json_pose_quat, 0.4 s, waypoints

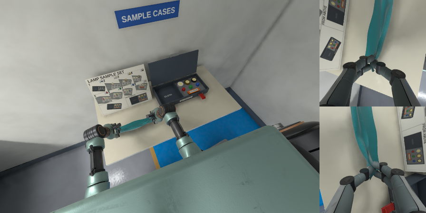R 518 -116 105, 38 27 -89, 93 -7 37, 0, tips 0 -6 146, 12 6 148, -12 9 146. L 503 123 120, 37 -27 -89, -93 -15 -34, 0, tips 0 5 145, 12 -3 148, -12 -10 146. Base. Head -20 57. Camera 120 -24 887, 51 -19 -84, -34 -94 0
{"right": {"position": [0.518, -0.116, 0.105], "rotation": [0.036, 0.692, 0.681, 0.236], "gripper": 0.000, "thumb": [0.000, -0.006, 0.146], "index": [0.012, 0.006, 0.148], "middle": [-0.012, 0.009, 0.146]}, "left": {"position": [0.503, 0.123, 0.120], "rotation": [0.025, -0.722, 0.651, -0.231], "gripper": 0.000, "thumb": [0.000, 0.005, 0.145], "index": [0.012, -0.003, 0.148], "middle": [-0.012, -0.010, 0.146]}, "base": [0.000, 0.000, 0.000], "head": [-0.350, 0.998]}

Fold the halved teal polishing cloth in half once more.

{"right": {"position": [0.512, -0.117, 0.102], "thumb": [0.000, 0.011, 0.138], "index": [0.012, -0.010, 0.140], "middle": [-0.012, 0.000, 0.142]}, "left": {"position": [0.497, 0.122, 0.117], "rotation": [0.030, -0.721, 0.652, -0.233], "thumb": [0.000, -0.003, 0.142], "index": [0.012, 0.006, 0.144], "middle": [-0.012, -0.008, 0.145]}}
